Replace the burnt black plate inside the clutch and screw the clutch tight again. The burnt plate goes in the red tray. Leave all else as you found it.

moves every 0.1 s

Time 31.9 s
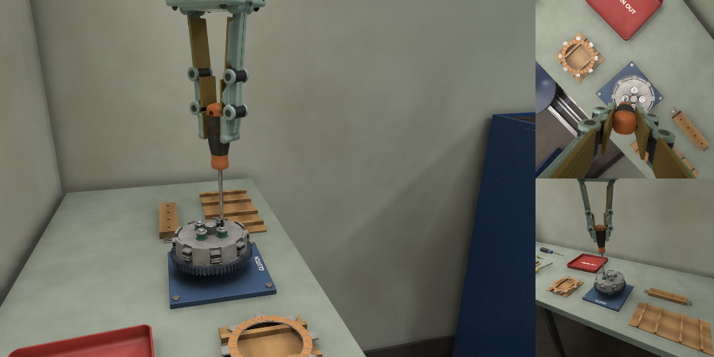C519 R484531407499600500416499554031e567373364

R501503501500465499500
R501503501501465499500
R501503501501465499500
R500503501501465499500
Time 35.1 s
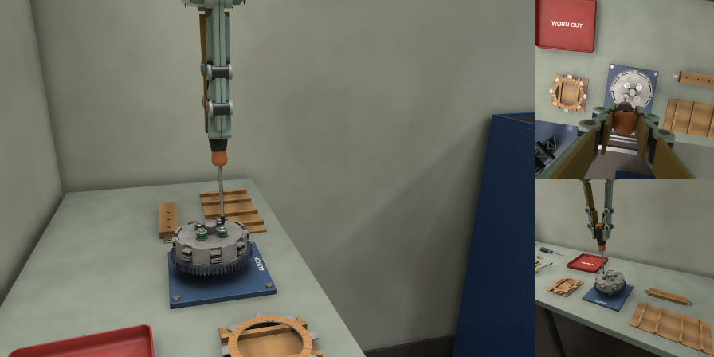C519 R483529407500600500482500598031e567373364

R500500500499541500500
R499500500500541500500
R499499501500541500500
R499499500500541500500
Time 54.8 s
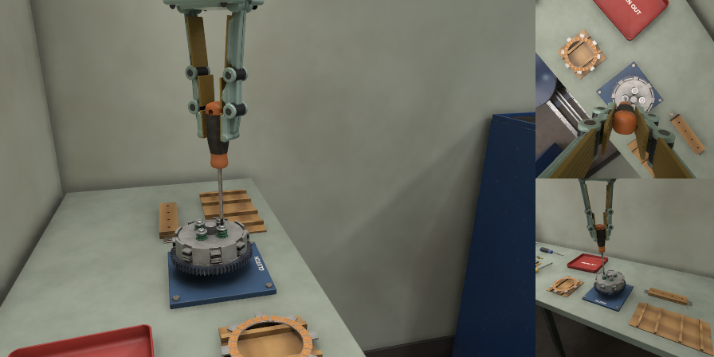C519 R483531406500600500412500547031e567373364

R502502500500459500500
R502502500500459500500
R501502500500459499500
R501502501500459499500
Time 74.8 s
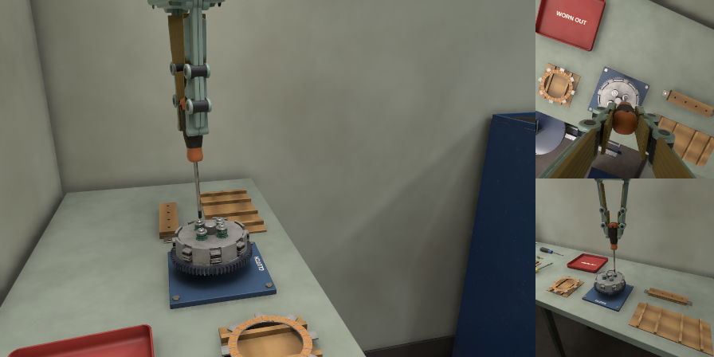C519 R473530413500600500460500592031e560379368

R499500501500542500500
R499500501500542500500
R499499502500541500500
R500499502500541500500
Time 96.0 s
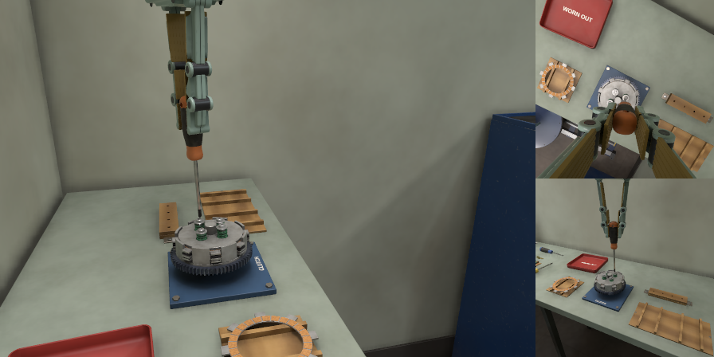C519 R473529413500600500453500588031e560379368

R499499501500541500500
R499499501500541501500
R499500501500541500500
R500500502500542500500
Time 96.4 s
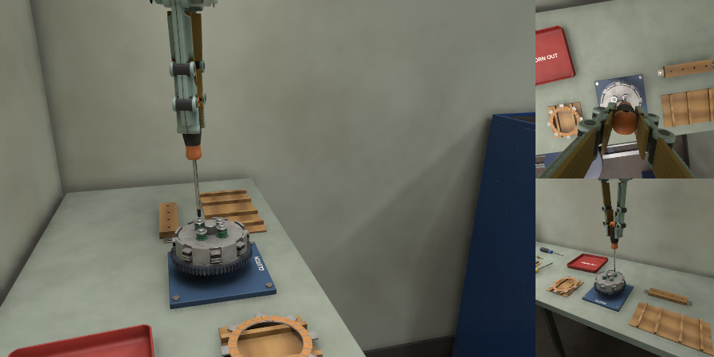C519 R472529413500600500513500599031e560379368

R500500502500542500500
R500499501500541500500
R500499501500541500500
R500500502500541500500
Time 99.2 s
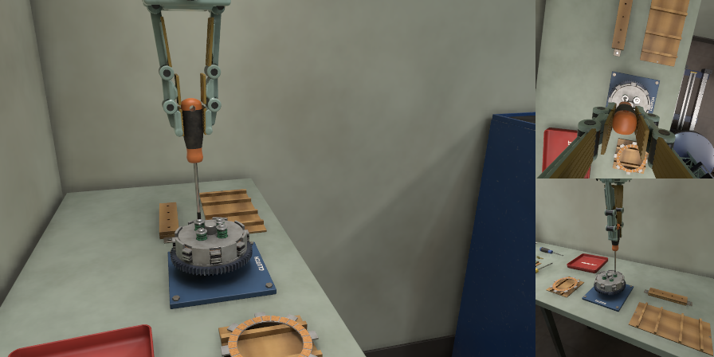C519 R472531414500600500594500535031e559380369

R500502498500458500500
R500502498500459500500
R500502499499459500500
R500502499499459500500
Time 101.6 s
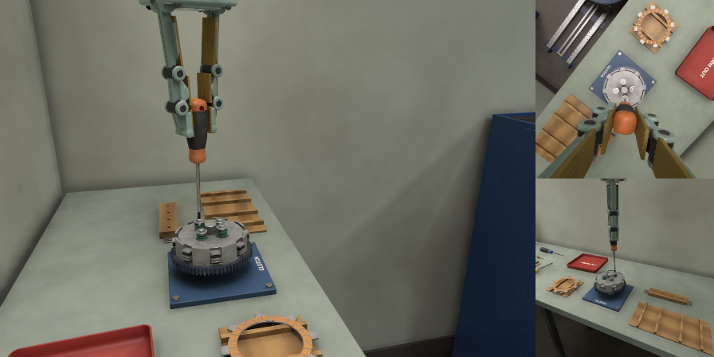C519 R474530413500600500429500429031e560379368

R500494500500509500500
R500495498501528499500
R499499499500538500500
R499500499500541500500
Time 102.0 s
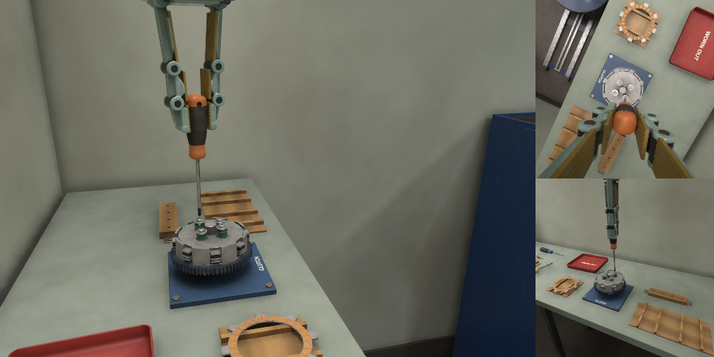C519 R474529413500600500415500447031e561378368

R500500499500541500500
R499500499500541500500
R498500500500541500500
R498500500500541500500
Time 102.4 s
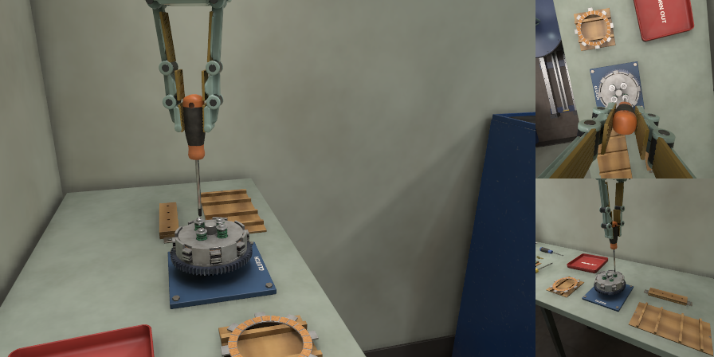C519 R474529413500600500401500515031e561379367

R499500499500541500500
R499500499500541500500
R499499500500541500500
R498500501500541500500
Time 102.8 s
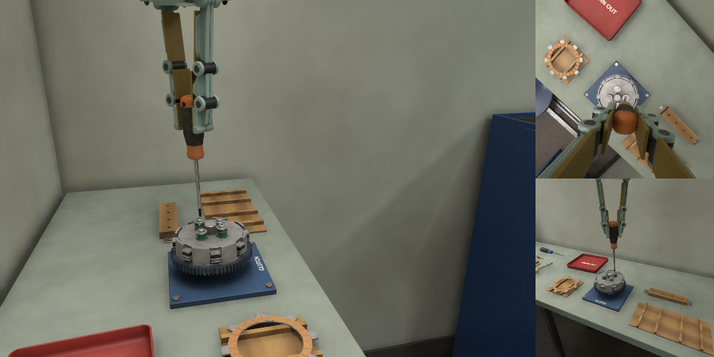C519 R473529413500600500428500570031e560379367

R499500501500541500500
R499500501500541501500
R499499501500541501500
R499499501500541500500
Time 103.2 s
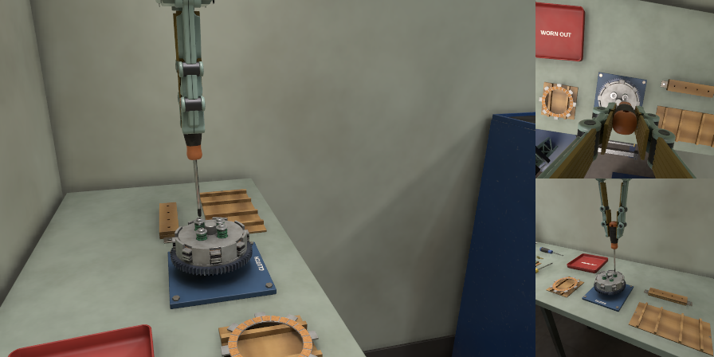C519 R473529413500600500483500598031e560379368

R499500501499541500500
R499500501500541500500
R500499502500541500500
R500499501500542500500
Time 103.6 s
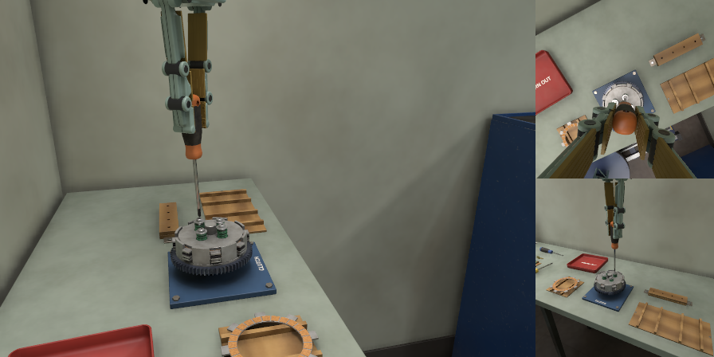C519 R472529414500600500543500590031e560379368

R500500501500542500500
R500500501500541500500
R500500502500541500500
R501500502500541500500
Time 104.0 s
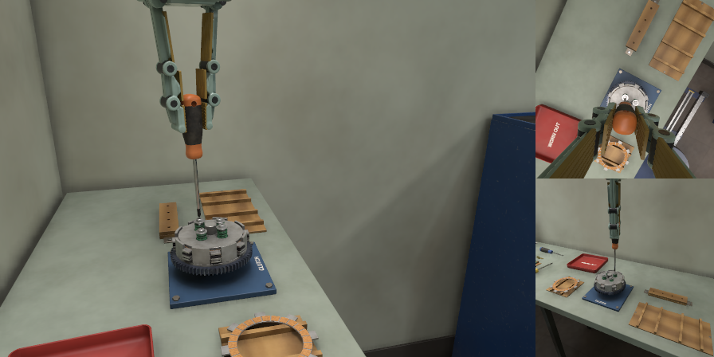C519 R472529414500600500588500547031e560379368

R501500501500541500500
R501499500500541500500
R501499500500541500500
R502500501500541500500
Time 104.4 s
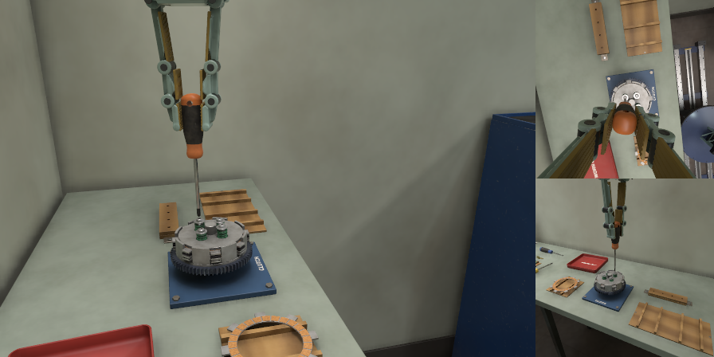C519 R473529414500600500599500487031e560379368

R502500501500541500500
R501500500500541500500
R501501499500534500500
R500503500500520500500
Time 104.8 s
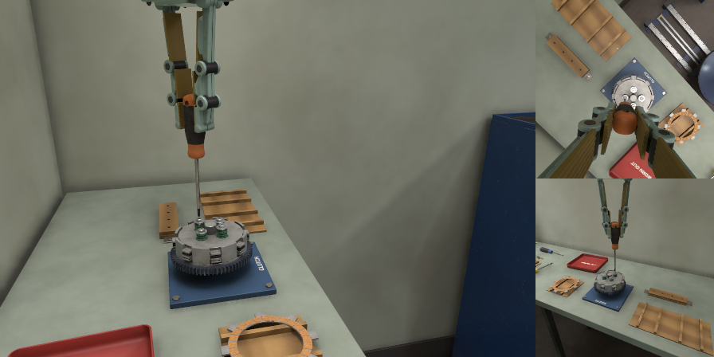C519 R473529415500600500575500434031e560379368

R500504500500508500500
R500505500
R501504500500501500500
hold
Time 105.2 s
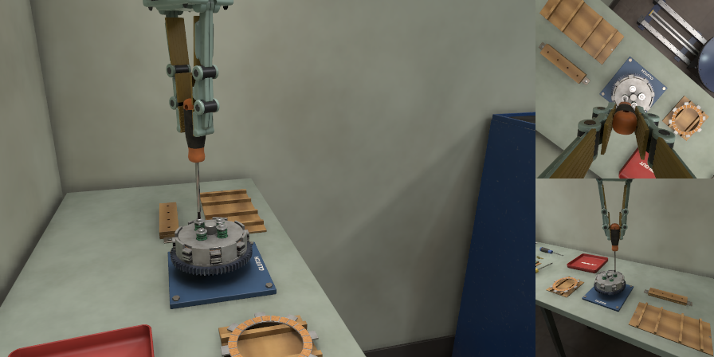C519 R474530415500600500570500429031e560380369

R500502500
hold
hold
R500502500500482501500
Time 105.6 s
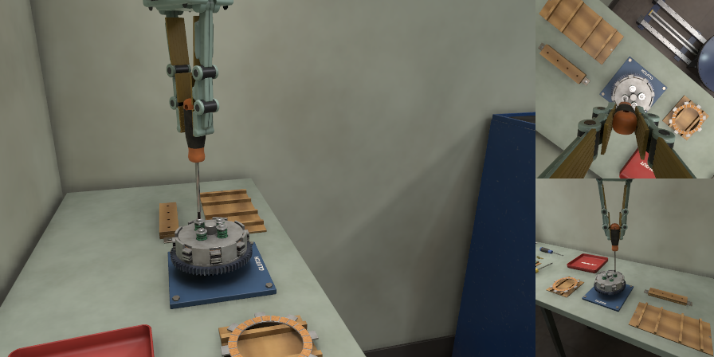C519 R473530415500600500570500428031e560380369

R499502500500465501500
R499502500500459500500
R498502499501459500500
R499502499500459500500
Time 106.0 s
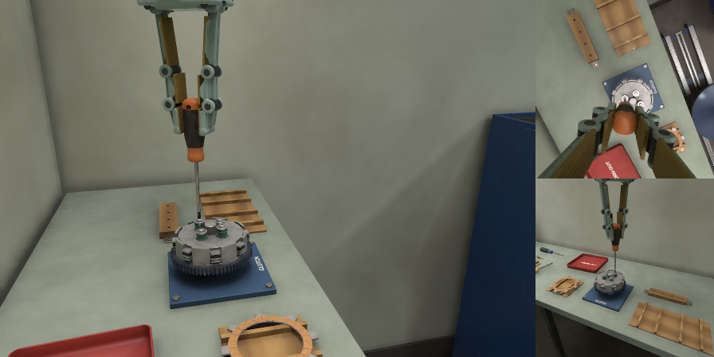C519 R473530415500600500597500476031e559380369

R499502499500459500500
R499502499500459500500
R499502499500459500500
R499502499500458500500
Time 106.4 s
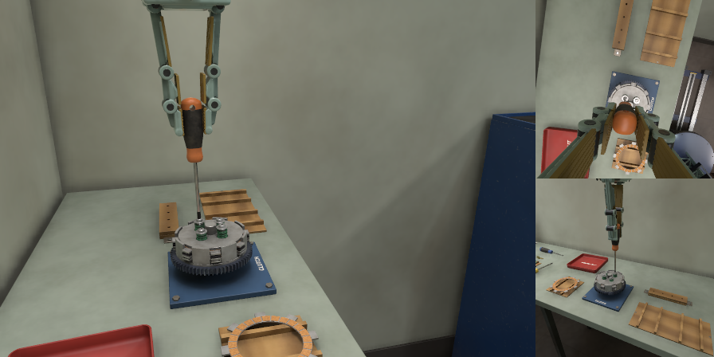C519 R472530414500600501593500536031e559380368

R499502499499458500500
R500502498499459500500
R500502498500459500500
R501502498500459500500
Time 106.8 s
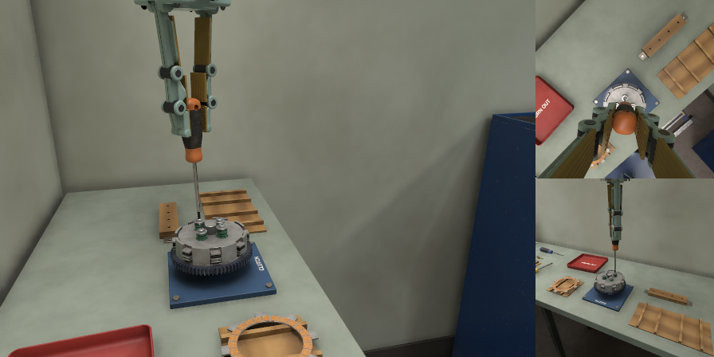C519 R472530414500600501555500584031e559380368

R501502499499459500500
R501502499499459500500
R501502498499459500500
R501502498500459500500
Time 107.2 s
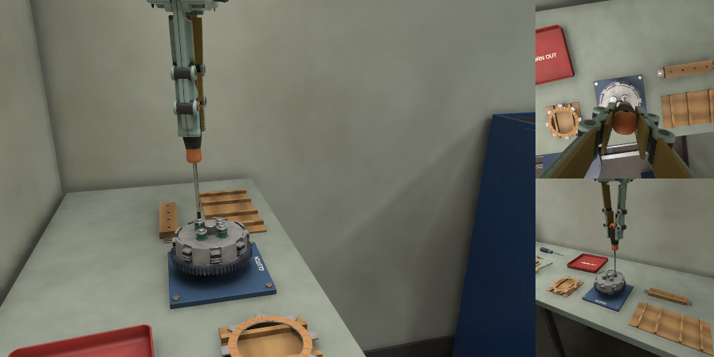C519 R472530413499600500497500600031e560379368

R501502498500458499500
R501502499500458499500
R502502499499459500500
R502502500499459500500
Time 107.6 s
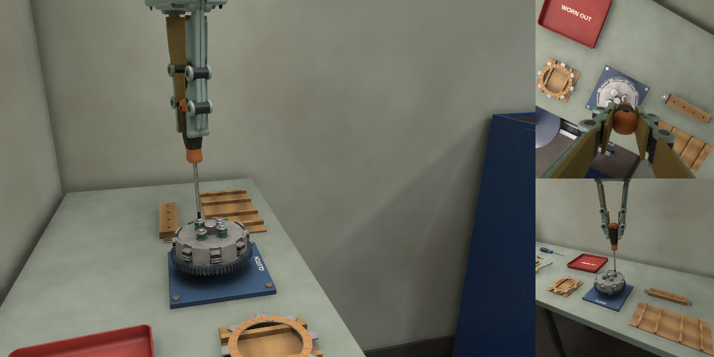C519 R473530413500600500440500580031e560379368

R502502500500459500500
R502502499500459499500
R502502500500459499500
R502502500500458500500
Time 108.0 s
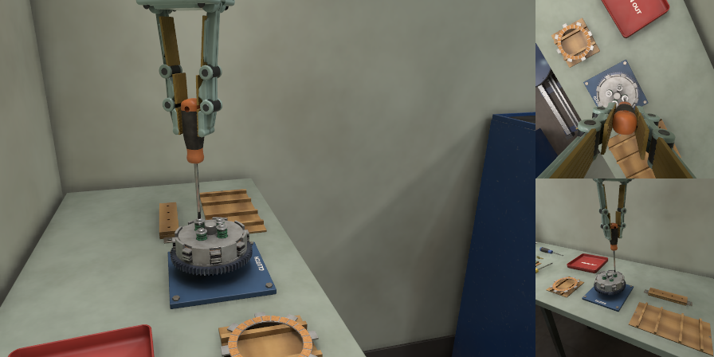C519 R473530413500600500405500531031e560379368

R502502500500461500500
R502502500500476500500
hold
hold
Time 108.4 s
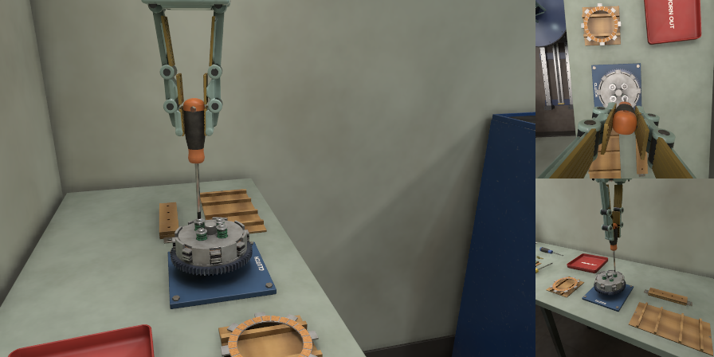C519 R474530413499600500400499495031e560379368

hold
R500498500500502499500
R500494499500506499500
R502494492500512500500
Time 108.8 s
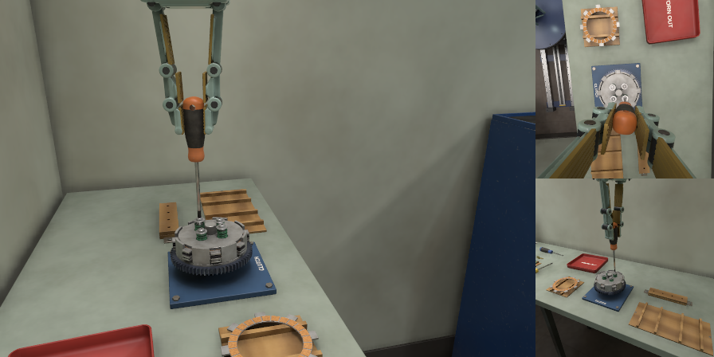C519 R474529413500600500400500499031e560379368

R504497485500517500500
R504500481500518500500
R503500481500520499500
R501500488499528500500
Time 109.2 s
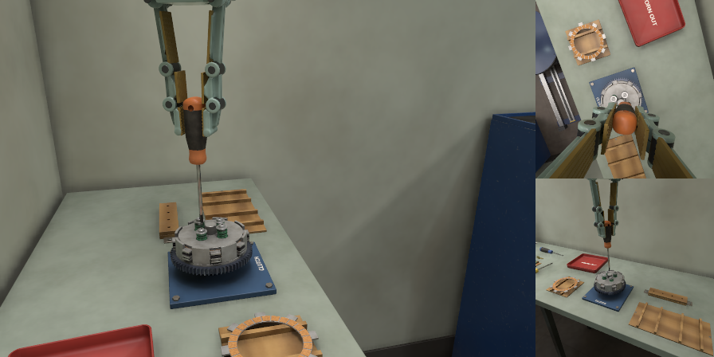C519 R475529405500600500404500526031e562376363

R499500496499536500500
R499501501499539500500
R499500501499539500500
R499500501500540500500
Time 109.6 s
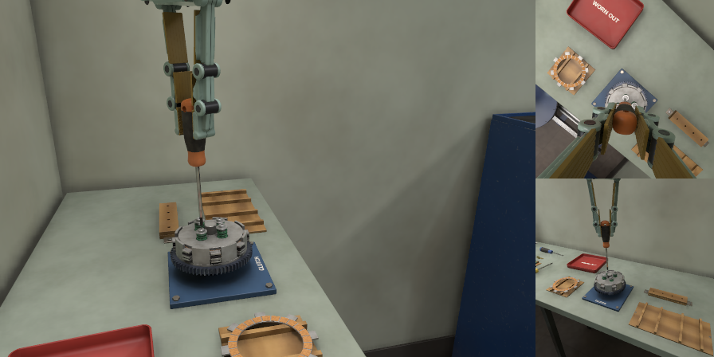C519 R475529404500600500433500574031e562376363

R499500501500540500500
R499500500500539500500
R499500501500540500500
R499500501500540500500
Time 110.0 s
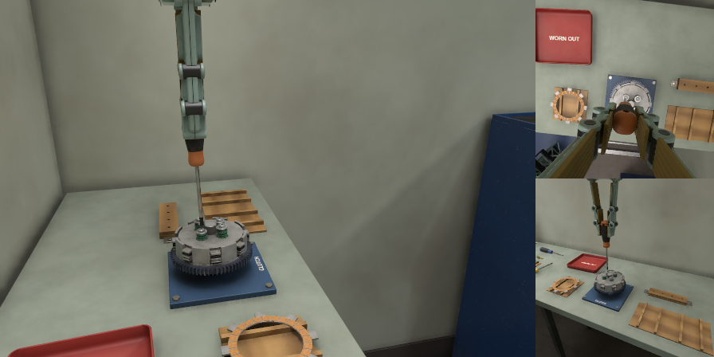C519 R475529405500600500487500599031e562377363

R499501501500539500500
R500500501500540500500
R500500502500540500500
R500500502500540500500
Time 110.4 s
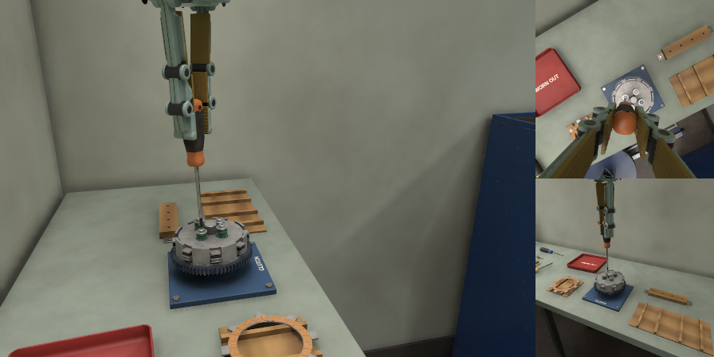C519 R474529405500600500546500589031e561377364

R500500501500540500500
R500500501500540500500
R500500501500539500500
R501501501500540500500
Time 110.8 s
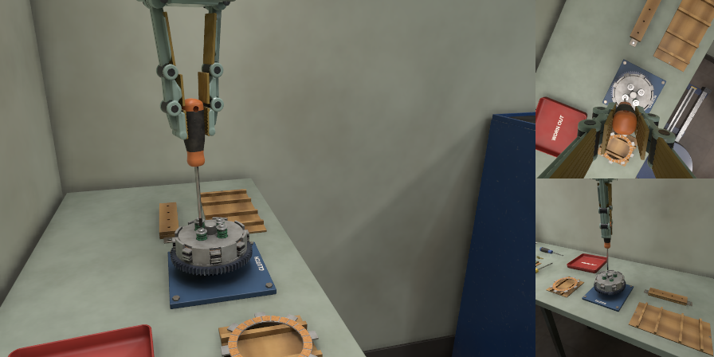C519 R474530406500600500588500547031e561377364

R501501501500538500500
R501502501500526500500
R500504500500513500500
R500505500
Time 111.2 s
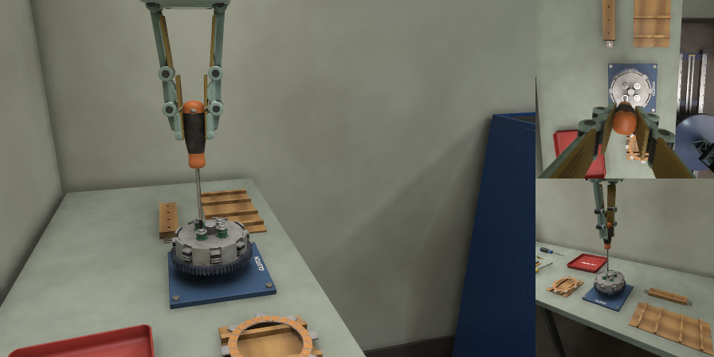C519 R475531406500600500600500509031e561377364

R500504500500501500500
hold
hold
R500503499500483500500
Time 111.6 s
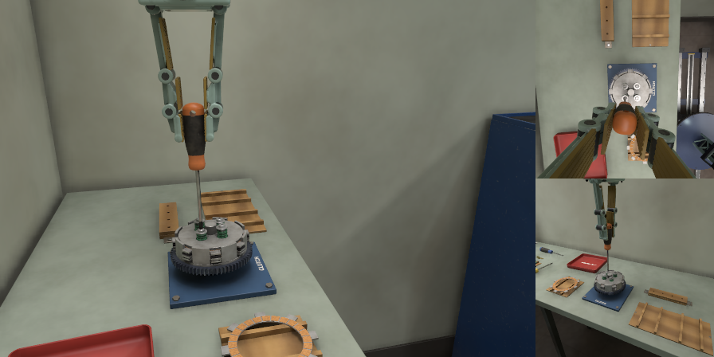C519 R475531406500600500600500507031e561377364

R499504499500466500500
R499503499500459500500
R499503499499459500500
R500503498500458500500
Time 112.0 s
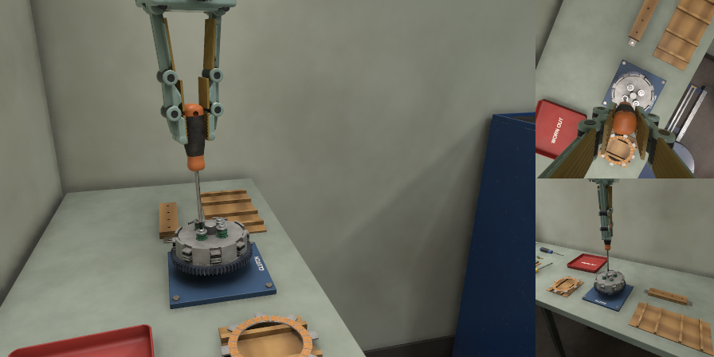C519 R474531406500600500581500558031e560378364

R500503498500458500500
R500503498500459500500
R500503499499459500500
R501503499499459500500
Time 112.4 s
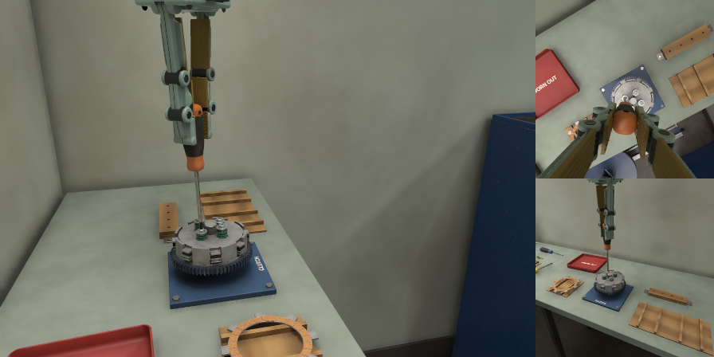C519 R474531405500600500533500594031e560377364

R501503498500459500500
R501503498500459500500
R501503498500459499500
R501503499499459499500
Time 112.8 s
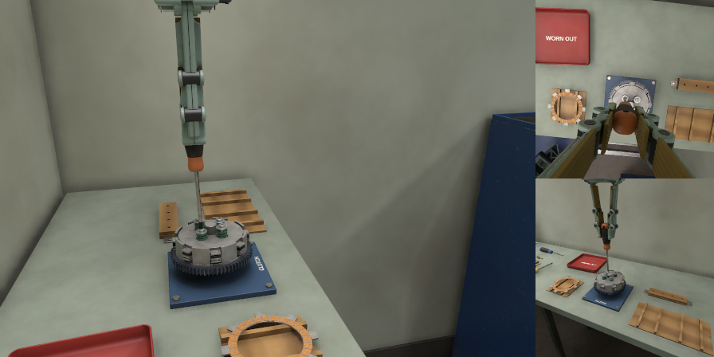C519 R474531405500600500473500596031e561377363

R502503499499459500500
R502503499500459500500
R502503499500459500500
R502503499500459499500
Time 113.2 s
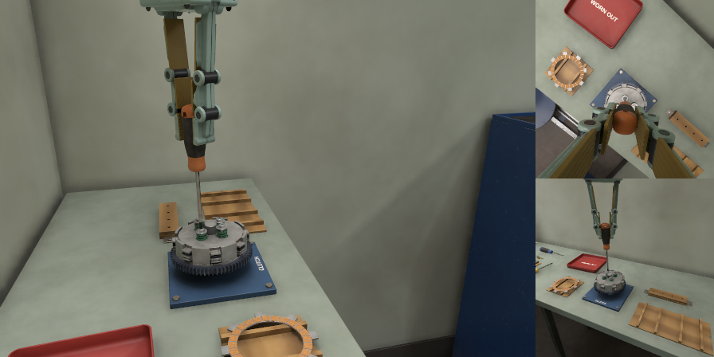C519 R475531404500600500423500563031e561377363

R502503500500459499500
R502503500500459499500
R502503500500459499500
R502503500500459500500
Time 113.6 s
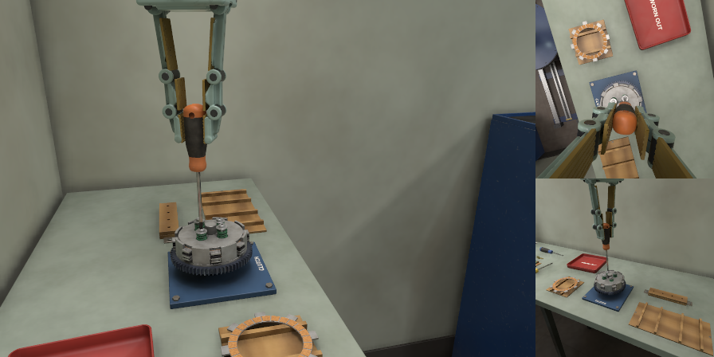C519 R475531405500600500400500508031e561377364

R502503501500459500500
R501503501500459499500
R501503501500459499500
R501503501501459500500
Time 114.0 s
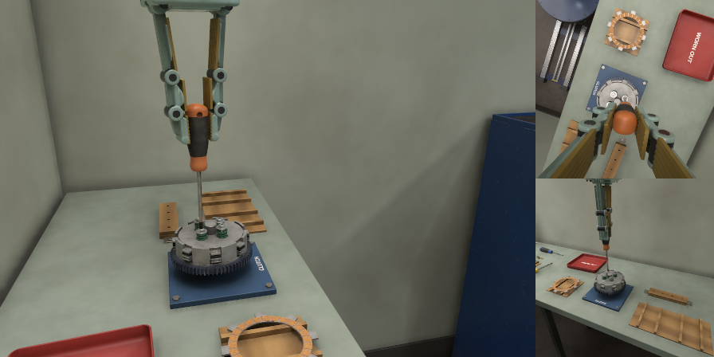C519 R476531405500600500414500449031e561377364

R502502501500462500500
R500498501500479499500
R500494500500499499500
R501494499501520500500
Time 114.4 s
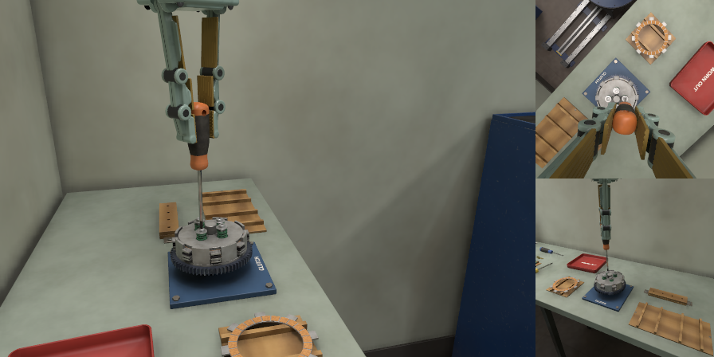C519 R476530405501600499433500425031e562377364

R500497499501534501500
R499500499500540500500
R500500499499541500500
R499500499500541500500
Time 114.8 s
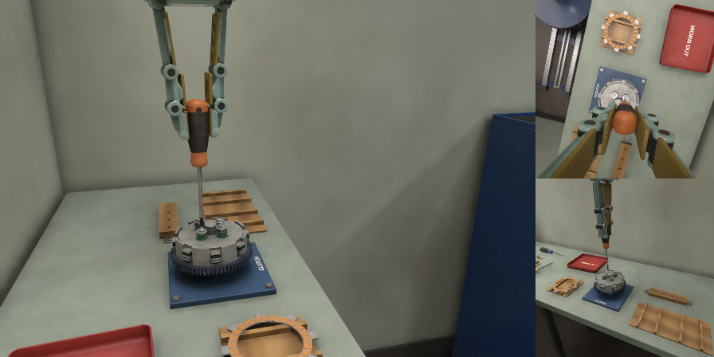C519 R476530405500600500404500473031e562376363

R499500499500541500500
R498500499500541500500
R499500499500541500500
R499500500500541500500
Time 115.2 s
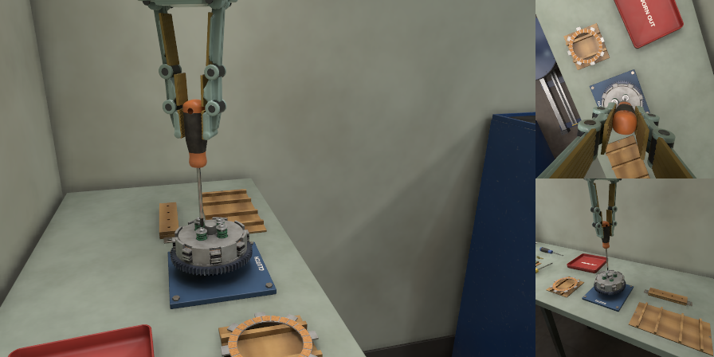C519 R475530404500600500406500534031e562376363

R498500500500541500500
R498500500500541500500
R499499500500542500500
R499499501500541500500
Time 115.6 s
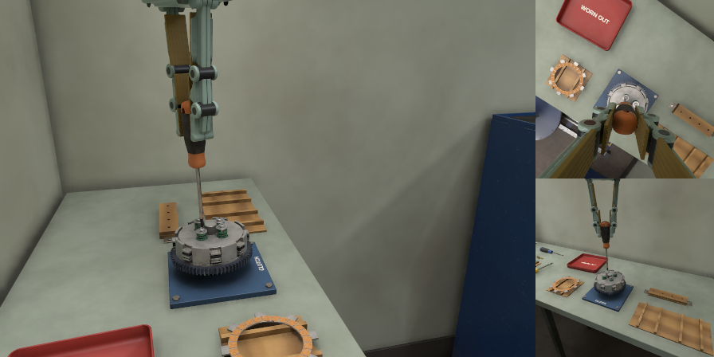C519 R475530404500600500444500583031e561377363

R499499501500541501500
R498500501500541500500
R499500501500541500500
R499500501500541500500
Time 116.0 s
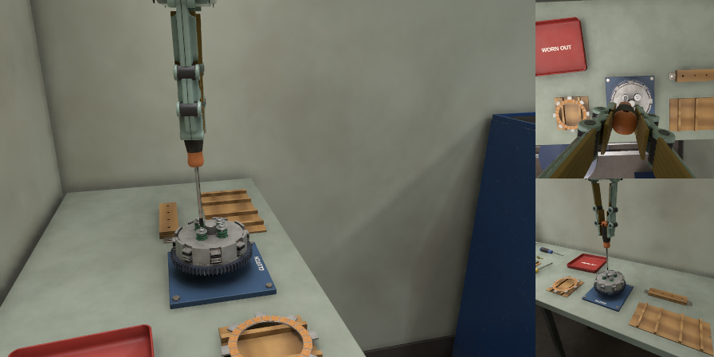C519 R474530405500600500502500600031e561377363

R500500501500542500500
R500499502500541500500
R500500502500541500500
R500500501500541500500
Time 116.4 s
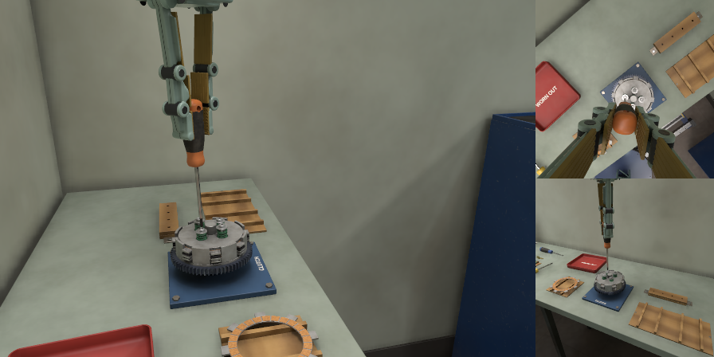C519 R474530406500600500561500580031e561377364

R500500501500541501500
R501500501500541500500
R501499501500541500500
R501500501500541500500
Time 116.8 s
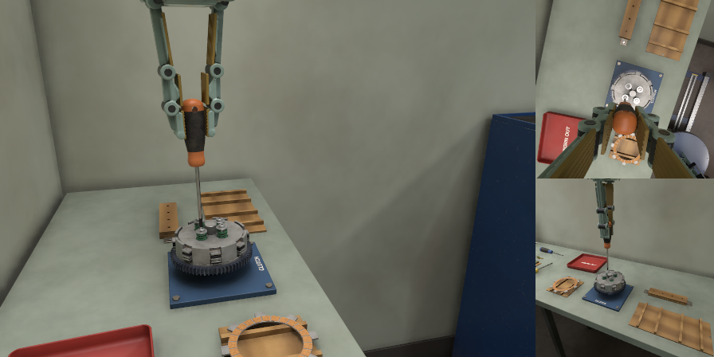C519 R474530406500600500596500529031e561377364

R501500501500541500500
R501500501500542500500
R501499501500541500500
R502499500500541500500
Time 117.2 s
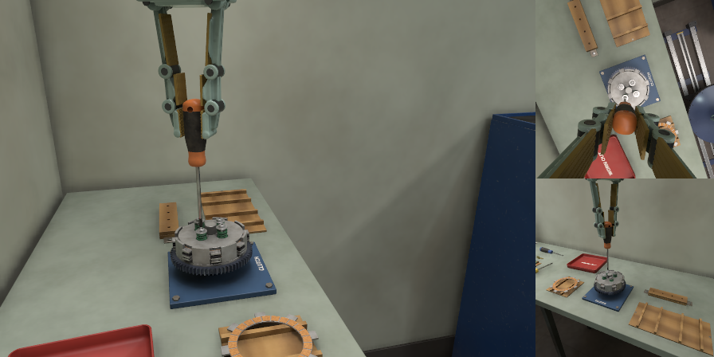C519 R475530406500600500595500467031e562377364

R502500500500539500500
R501502500500527500500
R500504500500513500500
R500505500500505500500
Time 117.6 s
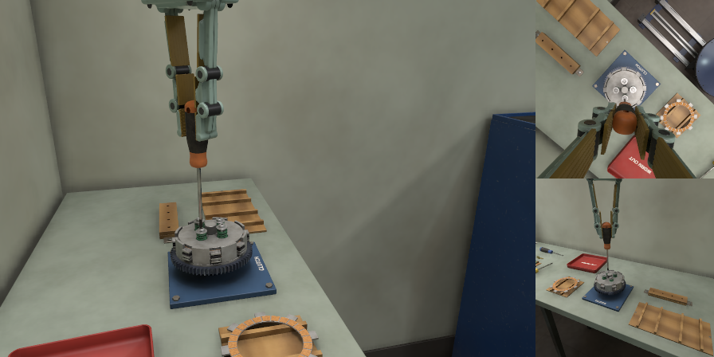C519 R475531406500600500574500432031e561377364

R500504500
R500502500
R500502500
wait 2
R500502500500483501500
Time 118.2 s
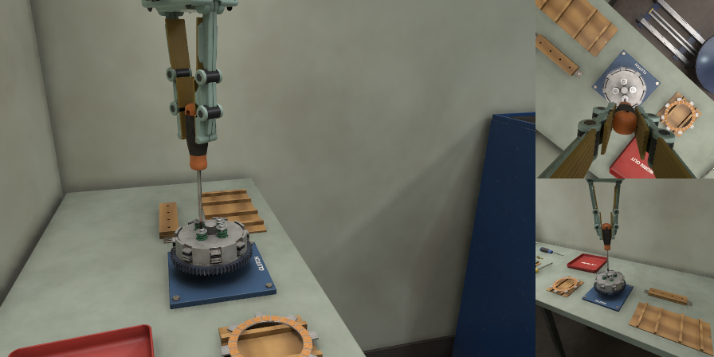C519 R475531406500600500573500431031e561377364

R499502500500466501500
R499502500500459500500
R498502499500459500500
R498502499500459500500
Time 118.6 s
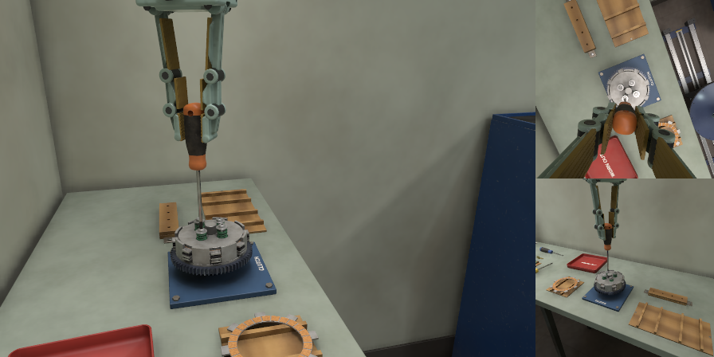C519 R475531407500600500598500479031e561377364

R499502499500459500500
R499502499500459500500
R500502499500459501500
R499502499500459500500
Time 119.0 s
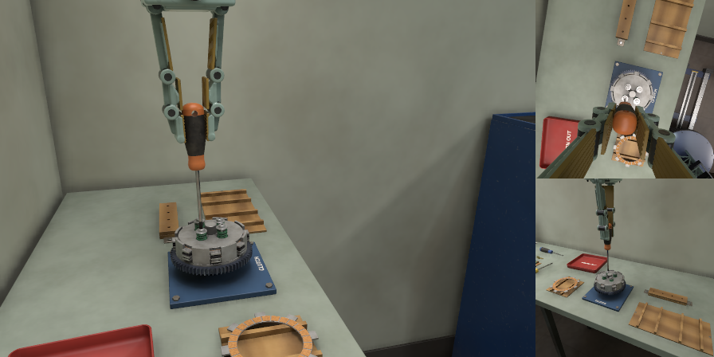C519 R475531406499600501592500539031e561377364

R499502499500459500500
R499502498500459500500
R500502498500459500500
R500502498500459500500
